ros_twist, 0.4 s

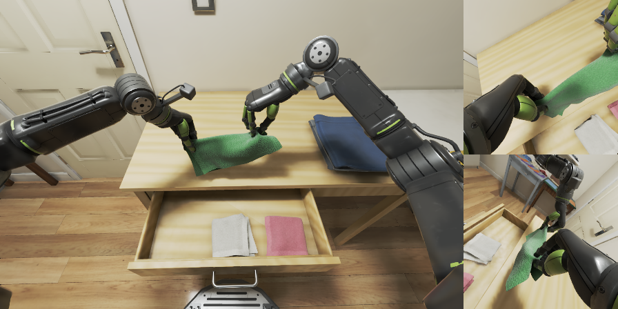R 493 -64 996, -5 10 -99, -4 99 10, 2, tips 14 35 125, 22 53 126, 1 51 127, -13 47 122, -28 49 109. L 496 115 932, -27 -29 -92, -96 10 25, 0, tips 15 -37 124, 21 -52 126, 5 -48 126, -13 -47 122, -28 -88 110. Base. Head 0 49. Camera 102 1 1347, 66 0 -75, 0 -100 0

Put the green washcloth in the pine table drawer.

right_twist: {linear: {x: -0.047, y: 0.005, z: -0.076}, angular: {x: -0.01, y: 0.03, z: -0.09}}
right_gripper: {position: 0.000}
right_thumb: {thumb_x: 0.000, thumb_y: 0.000, thumb_z: 0.000}
right_index: {index_x: 0.000, index_y: 0.000, index_z: 0.000}
right_middle: {middle_x: 0.000, middle_y: 0.000, middle_z: 0.000}
right_ring: {ring_x: 0.000, ring_y: 0.000, ring_z: 0.000}
right_little: {little_x: 0.000, little_y: 0.000, little_z: 0.000}
left_twist: {linear: {x: -0.044, y: 0.027, z: 0.021}, angular: {x: 0.54, y: -0.03, z: 0.01}}
left_gripper: {position: 0.000}
left_thumb: {thumb_x: 0.000, thumb_y: 0.000, thumb_z: 0.000}
left_index: {index_x: 0.000, index_y: 0.000, index_z: 0.000}
left_middle: {middle_x: 0.000, middle_y: 0.000, middle_z: 0.000}
left_ring: {ring_x: 0.000, ring_y: 0.000, ring_z: 0.000}
left_little: {little_x: 0.000, little_y: 0.000, little_z: 0.000}
cmd_vel: {linear: {x: 0.000, y: 0.000}, angular: {z: 0.000}}
head: {pan: 0.00, tilt: 0.00}
